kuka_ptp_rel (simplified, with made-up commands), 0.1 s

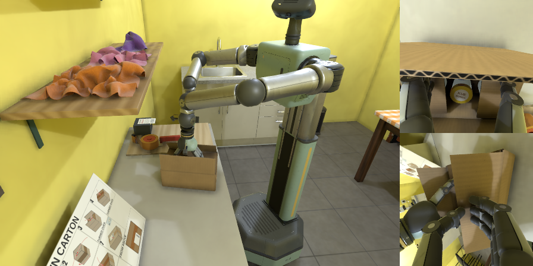R joints 81 49 -101 110 -33 -9 -97, 570 -67 177, 35 57 -74, -38 -63 -67, 8, tips 0 -11 143, 23 14 146, 0 14 147, -23 14 147. L joints 90 5 -111 67 -72 5 -58, 597 34 115, 3 4 -100, 86 -51 1, 126, tips 0 76 145, 23 -74 147, 0 -74 147, -23 -73 147. Torso joints 831. Base. Camera 870 863 786, -33 -80 -50, -92 38 -1

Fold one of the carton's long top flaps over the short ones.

R: PTP_REL {A1 -1.26, A2 -1.51, A3 -0.12, A4 -1.92, A5 0.98, A6 -0.20, A7 -0.88}
R: GRIP(13.5)
